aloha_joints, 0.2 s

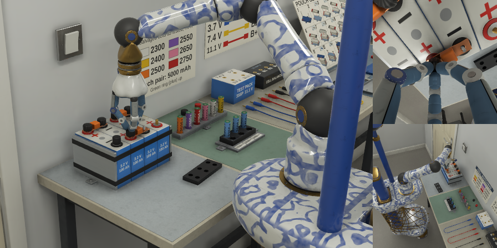R joints 31 56 74 94 -56 75 -155, 538 121 153, 0 0 -100, -88 -48 0, 6, tips 0 -11 147, 9 5 146, -9 5 146. Torso joints 580. Base. Camera -502 1179 853, 57 -70 -43, -77 -63 2
[0.535, 0.977, 1.291, 1.634, -0.975, 1.300, -2.708, 0.04, 0.000, -0.011, 0.147, 0.009, 0.005, 0.146, -0.009, 0.005, 0.146, 0.580, 0.000, 0.000, 0.000]

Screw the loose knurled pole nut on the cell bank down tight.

[0.518, 0.954, 1.241, 1.635, -0.946, 1.263, -2.412, 0.04, 0.000, -0.011, 0.146, 0.009, 0.005, 0.146, -0.009, 0.005, 0.147, 0.580, 0.000, 0.000, 0.000]
